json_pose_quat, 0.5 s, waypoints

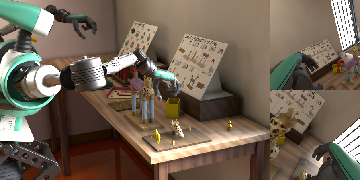R 600 -225 167, 19 6 -98, 98 -1 19, 46, tips 15 16 124, 24 77 125, 6 77 125, -10 40 66, -21 39 60. L 432 286 363, 30 -47 -83, -87 22 -44, 39, tips 15 -20 124, 24 -74 125, 6 -74 125, -10 -41 66, -21 -39 60. Base. Camera -84 -1596 635, 36 89 -28, 93 -38 -3
{"right": {"position": [0.600, -0.225, 0.167], "rotation": [0.046, 0.705, 0.702, 0.090], "gripper": 0.046, "thumb": [0.015, 0.016, 0.124], "index": [0.024, 0.077, 0.125], "middle": [0.006, 0.077, 0.125], "ring": [-0.010, 0.040, 0.066], "little": [-0.021, 0.039, 0.060]}, "left": {"position": [0.432, 0.286, 0.363], "rotation": [0.014, 0.551, -0.781, 0.294], "gripper": 0.039, "thumb": [0.015, -0.020, 0.124], "index": [0.024, -0.074, 0.125], "middle": [0.006, -0.074, 0.125], "ring": [-0.010, -0.041, 0.066], "little": [-0.021, -0.039, 0.060]}, "base": [0.000, 0.000, 0.000]}

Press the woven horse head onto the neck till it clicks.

{"right": {"position": [0.616, -0.248, 0.078], "rotation": [0.047, 0.706, 0.703, 0.074], "ring": [-0.010, 0.040, 0.065], "little": [-0.021, 0.039, 0.059]}, "left": {"middle": [0.006, -0.073, 0.125], "ring": [-0.010, -0.041, 0.065]}}
